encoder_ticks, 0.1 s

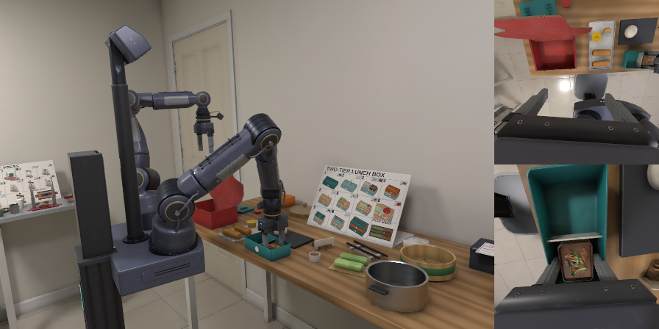R joints 14 47 21 109 -59 43 -43, 439 -173 34, 0 0 -100, 100 7 0, 64. L joints -40 0 -25 95 -20 90 15, 361 235 387, 0 0 -100, 0 -100 0, 110. Torso joints 591. Base. Camera -254 -1208 559, 49 86 -16, 86 -50 -5
2206,2587,2287,3286,1382,2537,1558,64,1597,2045,1763,3131,1826,3077,2224,110,591,0,0,2048

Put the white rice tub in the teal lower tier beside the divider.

2207,2570,2297,3289,1396,2549,1549,73,1596,2044,1764,3131,1826,3077,2224,110,591,0,0,2048
